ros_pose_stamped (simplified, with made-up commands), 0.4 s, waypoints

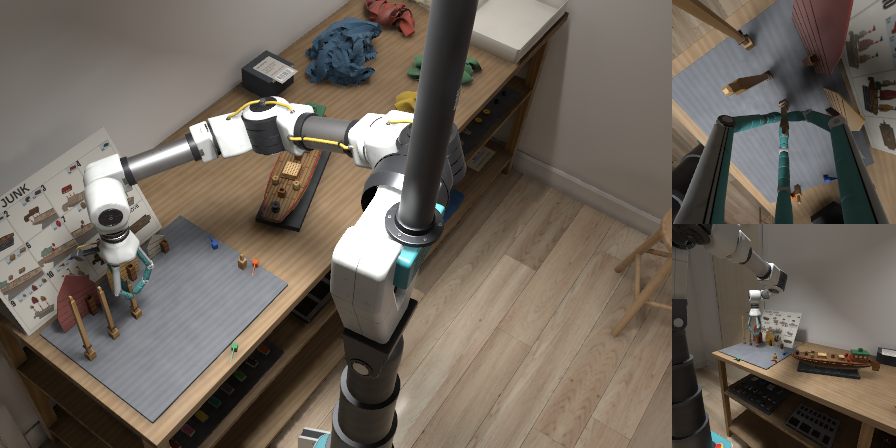R 582 29 108, 0 0 -100, 37 -93 1, 7, tips 0 -11 199, 9 5 199, -8 5 200. Base. Camera -232 734 1524, 27 -59 -76, -89 -46 5
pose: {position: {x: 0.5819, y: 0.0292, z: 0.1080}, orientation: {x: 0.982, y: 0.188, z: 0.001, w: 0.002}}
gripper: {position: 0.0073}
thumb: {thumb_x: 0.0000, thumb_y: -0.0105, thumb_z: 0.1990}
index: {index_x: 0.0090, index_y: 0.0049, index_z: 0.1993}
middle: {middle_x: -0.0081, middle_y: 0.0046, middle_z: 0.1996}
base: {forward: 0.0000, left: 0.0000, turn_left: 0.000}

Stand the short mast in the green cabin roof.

pose: {position: {x: 0.5768, y: -0.0211, z: 0.1779}, orientation: {x: 0.989, y: 0.148, z: -0.001, w: 0.005}}
gripper: {position: 0.0000}
thumb: {thumb_x: 0.0000, thumb_y: -0.0055, thumb_z: 0.1970}
index: {index_x: 0.0030, index_y: 0.0018, index_z: 0.1972}
middle: {middle_x: -0.0008, middle_y: 0.0003, middle_z: 0.1966}
base: {forward: 0.0001, left: 0.0001, turn_left: 0.000}
